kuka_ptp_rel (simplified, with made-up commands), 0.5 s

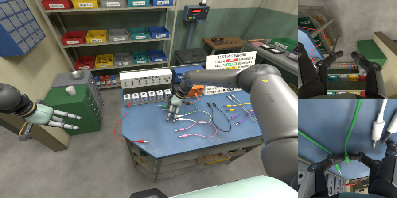R joints 90 36 -124 68 -45 29 -37, 616 -251 852, -2 36 -93, -97 21 10, 7, tips 0 -15 127, 23 97 134, 0 10 130, -23 97 134. L joints 129 66 -127 121 -72 4 43, 488 341 1054, 21 -4 -98, 17 99 -1, 20, tips 0 19 144, 23 -103 129, 0 -18 146, -23 -102 129. Torso joints 790. Base. Camera 134 -14 1517, 68 -13 -72, -19 -98 0

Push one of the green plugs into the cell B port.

R: PTP_REL {A1 7.12, A2 3.09, A3 1.37, A4 5.92, A5 -5.93, A6 0.57, A7 0.98}
R: GRIP(0.0)
R: SET_thumb({thumb_x 0.0, thumb_y -4.4, thumb_z 3.8})
R: SET_index({index_x 0.0, index_y -10.4, index_z 6.5})
R: SET_middle({middle_x 0.0, middle_y 8.9, middle_z 8.6})
R: SET_ring({ring_x 0.0, ring_y -10.4, ring_z 6.5})
L: GRIP(19.9)
